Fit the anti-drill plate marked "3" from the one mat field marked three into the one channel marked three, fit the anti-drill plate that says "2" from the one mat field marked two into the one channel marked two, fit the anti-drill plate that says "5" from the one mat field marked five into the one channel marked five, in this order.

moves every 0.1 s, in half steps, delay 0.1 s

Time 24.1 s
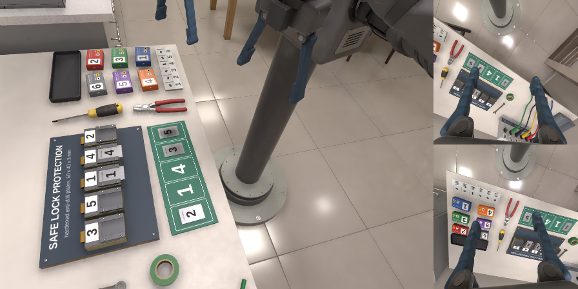C553 R483599418500600500570500428124e452535495 L536582355500600500570500429124e597540302

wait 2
L500502503502498499500
L498506507504496499500
L496510514507494499500e499504498
L495514519512492498500e500506500
L495518525516490497500e499508498
L492520532520486496500e499512498
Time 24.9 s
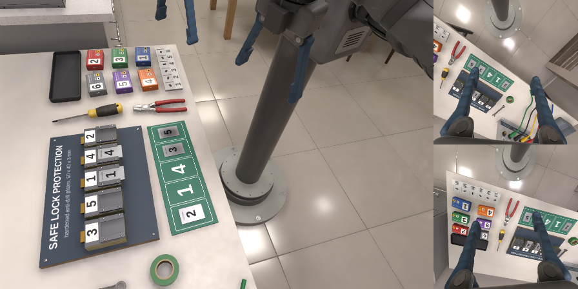C553 R483599418500600500570500428124e452535495 L535584357501600505573503432124e596541302

L490524539523482494500e497514497
L491524549528478493500e496518498
L487524557534474491500e496520498
L485522564537468488500e497524497
L483522571541462484500e497526497
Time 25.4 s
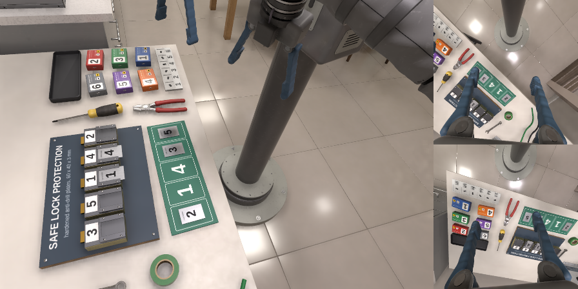C553 R483599418500600500570500428124e452535495 L533589368504596526583511446124e595545301

L481516578546456481500e499528498
L477510583551452477500e500530497
L470502586554446471500e500532497
L461494586556438465500e500534497
L452488580560432456500e502536499
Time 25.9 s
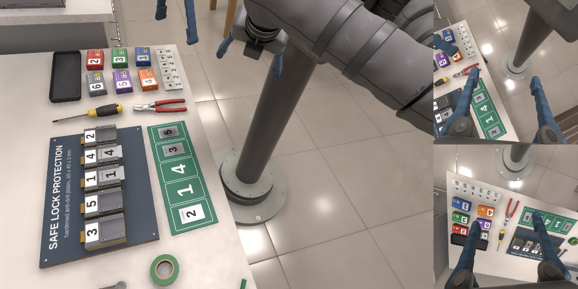C553 R483599418500600500570500428124e452535495 L528592386505580560598506483124e594551301

L440482572564426448500e503538497
L426478561567422440500e504540499
L412476544569418433500e504542499
L396478525572416426500e506542501
L383484502572414421500e506542501
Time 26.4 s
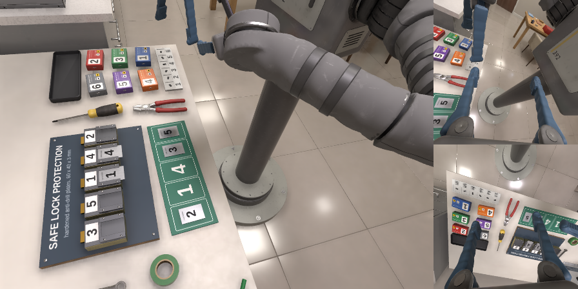C553 R483599418500600500570500428124e452535495 L513588400488543589585458532124e593559301

L374494481574412417500e504540502
L365504460576412415500e501538502
L362512442577412417500
L361518425576414420500
L367524412575416424500
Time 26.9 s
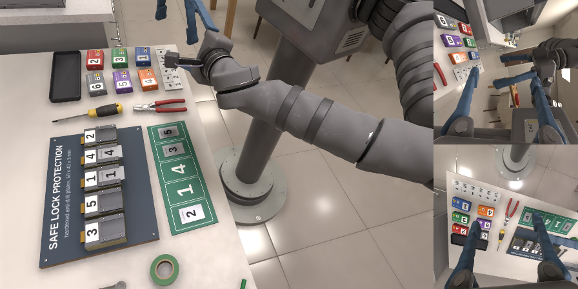C553 R483599418500600500570500428124e452535495 L484587394446514583513404524124e592567302

L375530406573418428500
L386534404571420432500
L402542405569424433500
L420550411566426436500
L439560416563428438500e463516512
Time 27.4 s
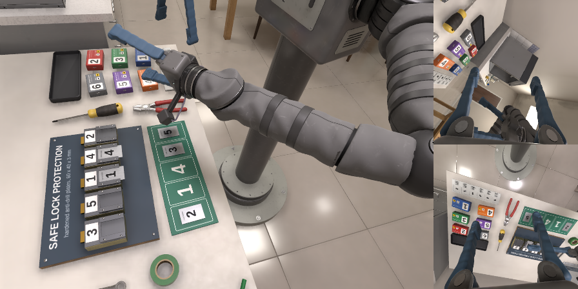C553 R483599418500600500570500428124e452535495 L457595374414518547462416462124e585570303

L459568425560428438500
L480578437556432439500
L498584447552434440500
L516586459547438441500e463514515
L531586472543442442500e464514513
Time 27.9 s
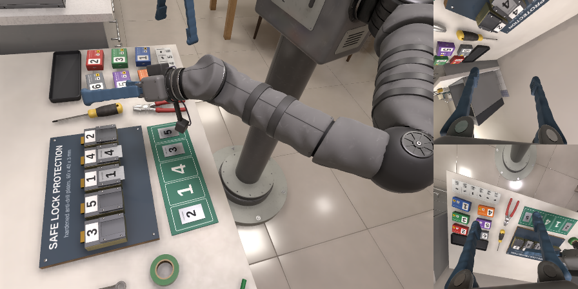C553 R483599418500600500570500428124e452535495 L451611359413547514467464413124e577573306

L544582485537446444500e466512515
L555576494533450445500e466508515
L560566500527454447500e466506515
L563556505521458450500e466504515
L566546508518464452500e469504515
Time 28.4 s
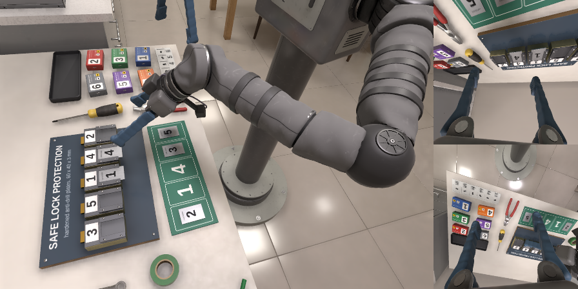C553 R483599418500600500570500428124e452535495 L462629356438578500497498400124e571576309

L564536512513468456500e470504514
L563530514511472460500e474504513
L558522515507476464500e474504513
L554516513506480467500e478502510
L549512512504482471500e480502511
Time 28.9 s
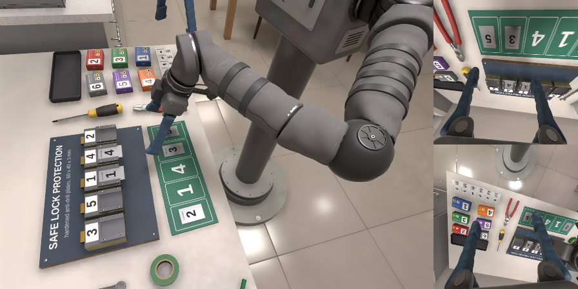C553 R483599418500600500570500428124e452535495 L476636359465594497521505402124e566577312

L543508512503486475500e482502510
L538506508501488479500e484502508
L531502506500492482500e486502509
L523502507500494484500e488502507
L517500505500496490500e491500505
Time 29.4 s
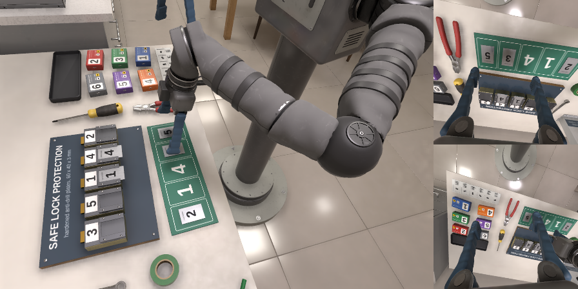C553 R483599418500600500570500428124e452535495 L485638361483598496531502405124e563578314

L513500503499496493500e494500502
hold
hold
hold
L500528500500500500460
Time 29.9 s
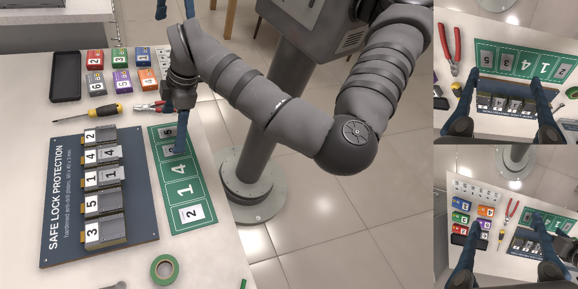C553 R483599418500600500570500428124e452535495 L487638361487599495533500406124e562578314

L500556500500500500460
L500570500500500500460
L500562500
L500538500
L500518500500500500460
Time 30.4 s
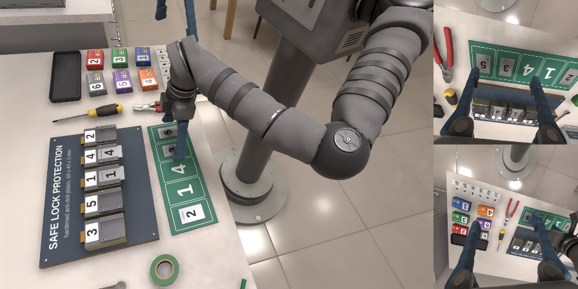C553 R483599418500600500570500428124e452535495 L487649361487599495534500406103e563585316

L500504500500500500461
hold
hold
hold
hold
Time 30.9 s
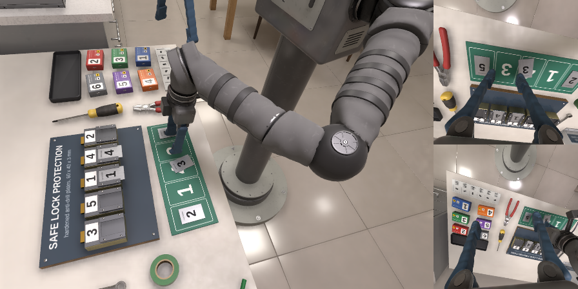C553 R483599418500600500570500428124e452535495 L487650361487599495533500406050e563585316

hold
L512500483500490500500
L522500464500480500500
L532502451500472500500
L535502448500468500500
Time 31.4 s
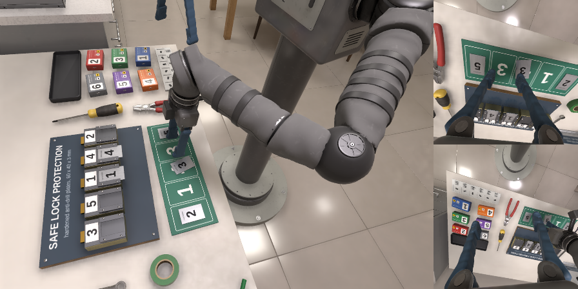C553 R483599418500600500570500428124e452535495 L490650356488599494543500410050e567584313

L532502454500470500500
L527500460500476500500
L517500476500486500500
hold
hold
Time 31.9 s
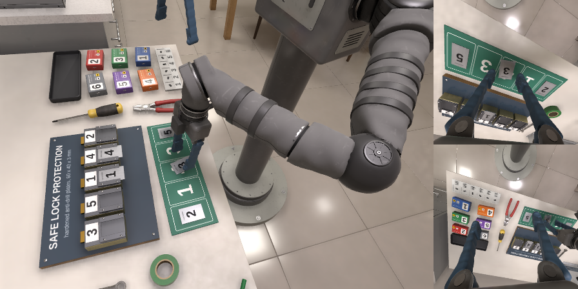C553 R483599418500600500570500428124e452535495 L495650349488599492557500418050e574583310

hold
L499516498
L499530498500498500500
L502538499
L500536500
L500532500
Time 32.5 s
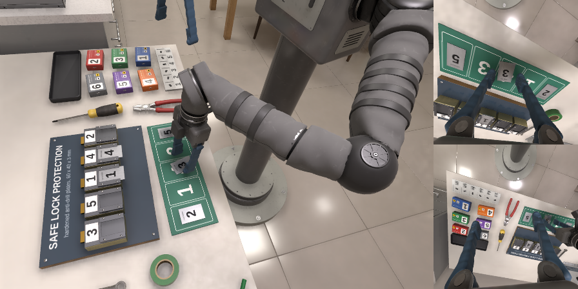C553 R483599418500600500570500428124e452535495 L495655348489599492557500418050e574586311

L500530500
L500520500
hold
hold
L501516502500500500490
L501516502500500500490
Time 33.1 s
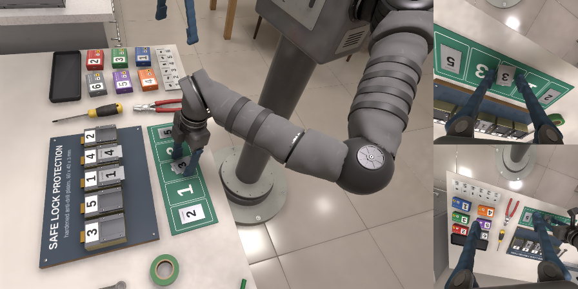C553 R483599418500600500570500428124e452535495 L495658348489599492558500418050e574587311

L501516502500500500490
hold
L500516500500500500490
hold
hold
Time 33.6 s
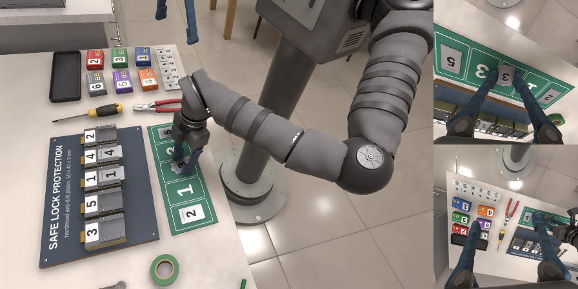C553 R483599418500600500570500428124e452535495 L495658349489599492557500418035e574587312

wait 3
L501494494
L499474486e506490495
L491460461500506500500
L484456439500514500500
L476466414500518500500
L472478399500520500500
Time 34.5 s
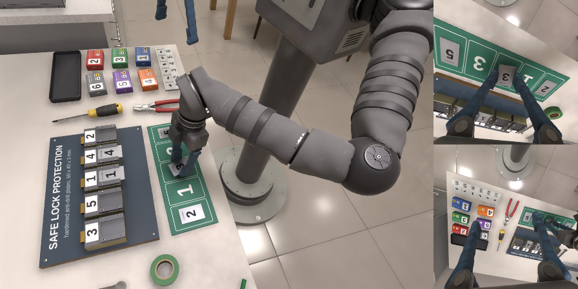C553 R483599418500600500570500428124e452535495 L493652341488599493553500415035e576584309

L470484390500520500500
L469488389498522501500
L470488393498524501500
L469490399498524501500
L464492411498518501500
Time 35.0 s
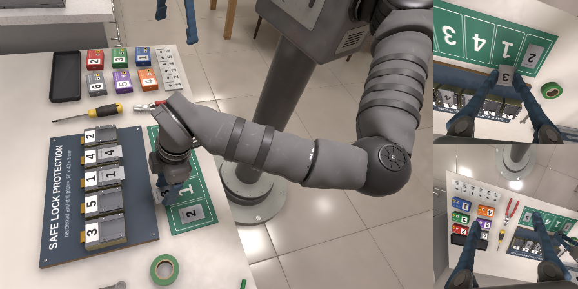C553 R483599418500600500570500428124e452535495 L486649317488599495538500407035e576582309

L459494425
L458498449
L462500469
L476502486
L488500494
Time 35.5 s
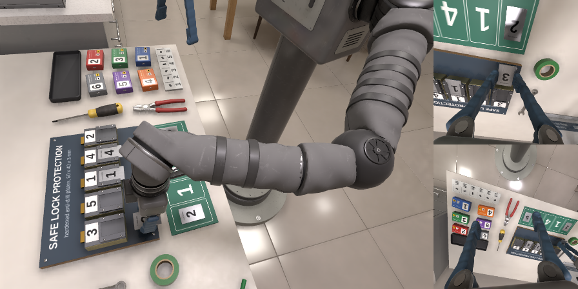C553 R483599418500600500570500428124e452535495 L477648304487599496532501405035e568582312

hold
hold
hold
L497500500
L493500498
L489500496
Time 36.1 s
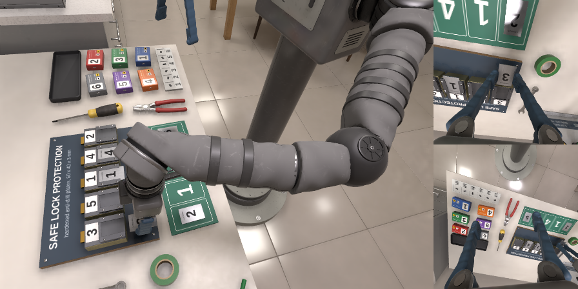C553 R483599418500600500570500428124e452535495 L476648303487599496532500405035e568582312

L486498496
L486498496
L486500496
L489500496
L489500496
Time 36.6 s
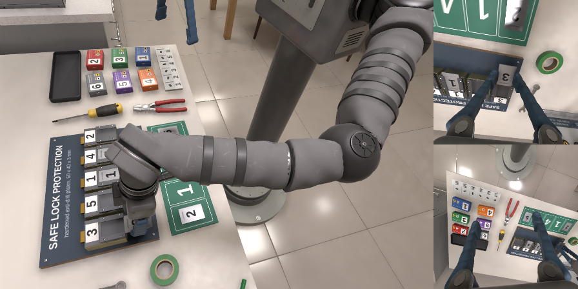C553 R483599418500600500570500428124e452535495 L473648302487599496532500405035e565582314

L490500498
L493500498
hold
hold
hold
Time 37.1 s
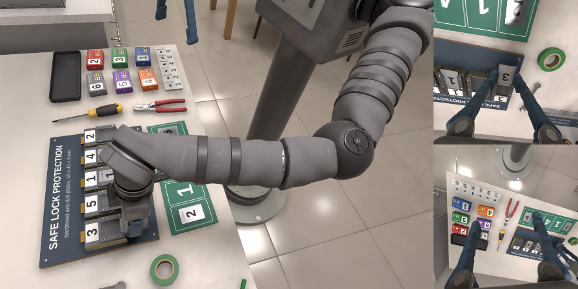C553 R483599418500600500570500428124e452535495 L472648302487599496532500405035e563582315

L500500500500502500513
hold
hold
hold
hold
hold
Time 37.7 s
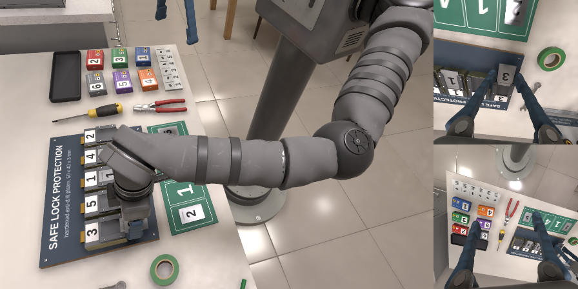C553 R483599418500600500570500428124e452535495 L472648302487599496531500405048e563582315

L508502504
L522506508
L539510512
L549512516500502500500
L551512518
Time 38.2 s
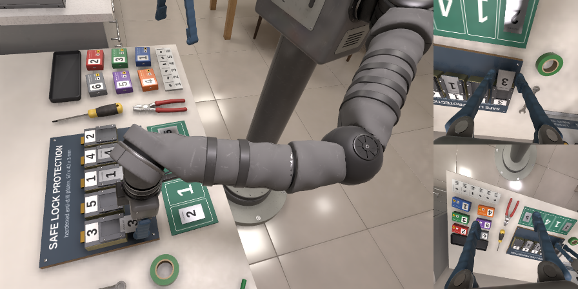C553 R483599418500600500570500428124e452535495 L477650304487599495531500405048e569583312

L545512515
L532508510
hold
L507502502
hold
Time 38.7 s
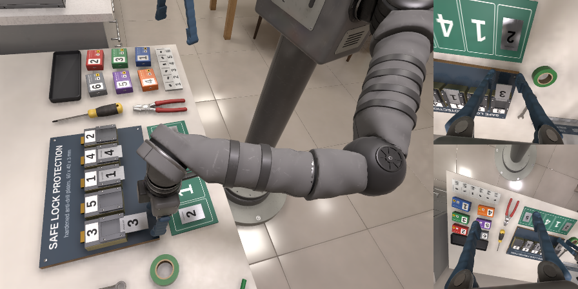C553 R483599418500600500570500428124e452535495 L484651306487599495531500405048e576584309

hold
hold
L500500500500500500468
hold
hold
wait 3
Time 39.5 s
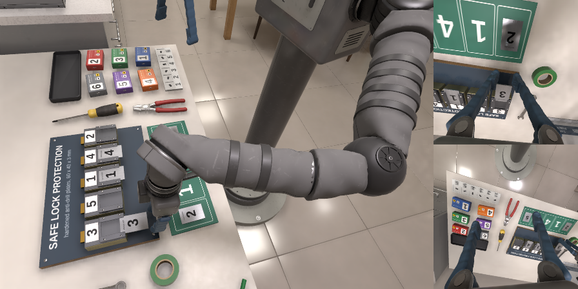C553 R483599418500600500570500428124e452535495 L484651306487599496531500405016e576584309

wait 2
L494500499
L486500496
L478500492
L475500492
L470500488
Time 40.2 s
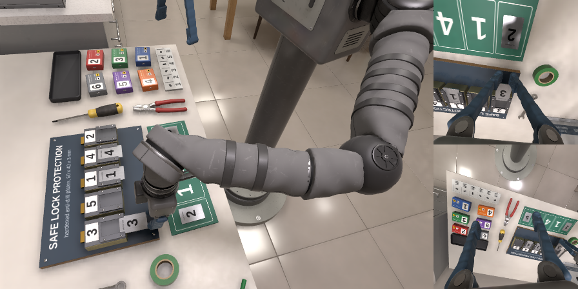C553 R483599418500600500570500428124e452535495 L482651305487599496530500405016e573584310

L470502491
L474498490
L475498492
L475500492
L477500493
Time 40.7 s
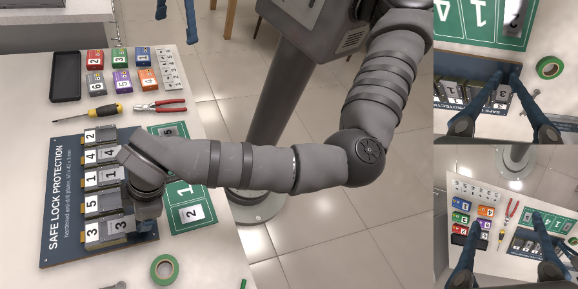C553 R483599418500600500570500428124e452535495 L476651303487599496530500405016e567583313

L481500492
hold
hold
hold
L522496508500500500534
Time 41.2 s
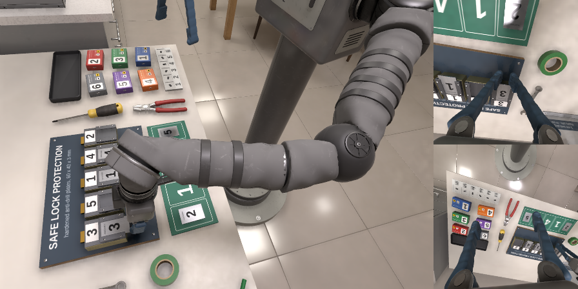C553 R483599418500600500570500428124e452535495 L473651302487599496530500405016e565583315

L552494517
L586496530500498500500
L604496536500496500500
L608498541500494500500
L604500539502494499500
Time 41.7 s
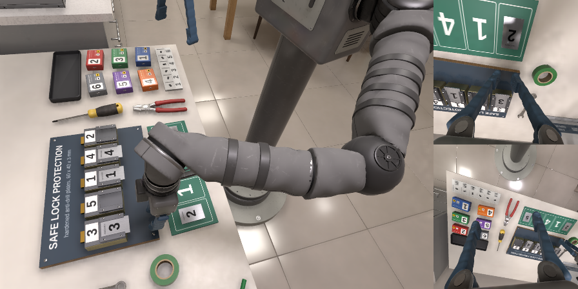C553 R483599418500600500570500428124e452535496 L488650307486599495532499405049e583583307

L589500533
L567502525503496497500
L541502516
hold
hold
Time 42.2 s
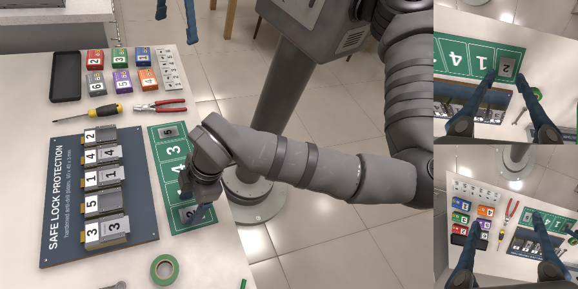C553 R483599418500600500570500428124e452535496 L504650313487599495535500406050e595582304

hold
hold
L500514500500502500500
L501530502
L501540502
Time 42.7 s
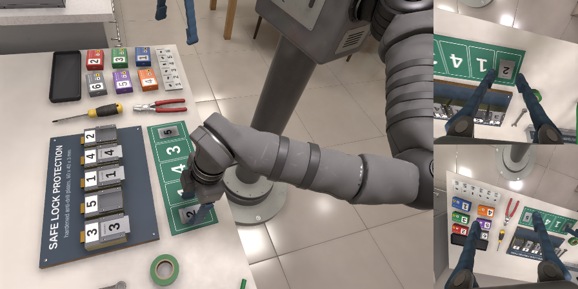C553 R483599418500600500570500428124e452535495 L504652313487599495534500406050e595583304

L500538500
L500534500
L500530500
L500520500
hold
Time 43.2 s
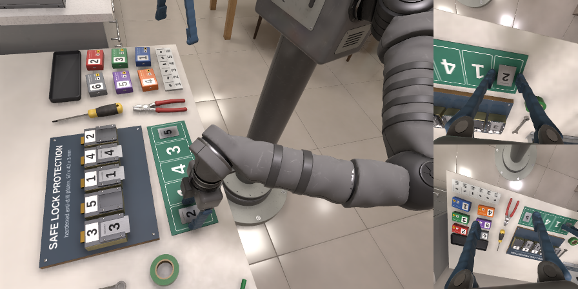C553 R483599418500600500570500428124e452535495 L504658313487599495534500406050e595586305

hold
L500516500500500500490
L500516500500500500490
L500516500500500500490
hold
L500516500500500500488
hold
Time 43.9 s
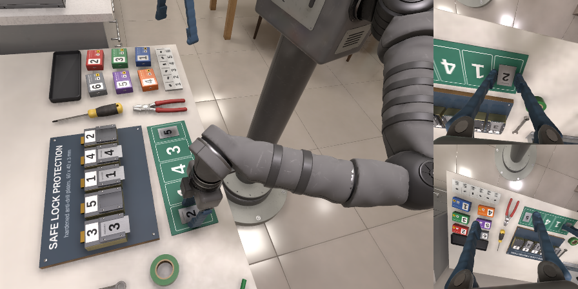C553 R483599418500600500570500428124e452535495 L504658313487599495534500406038e595586305

hold
hold
L498494504
L493474513
L472460538
L452456562500502500500
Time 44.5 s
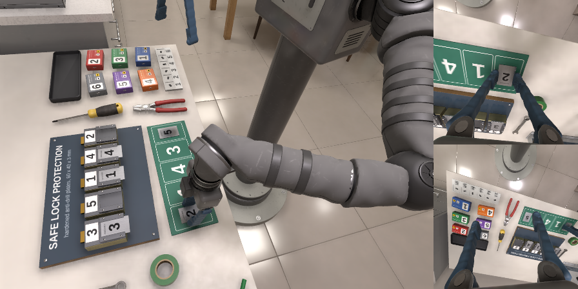C553 R483599418500600500570500428124e452535495 L503656315487599495534500406035e593585305

L438472582
L431482590500502500500
L429490594
L428490592500502500500
L429492594
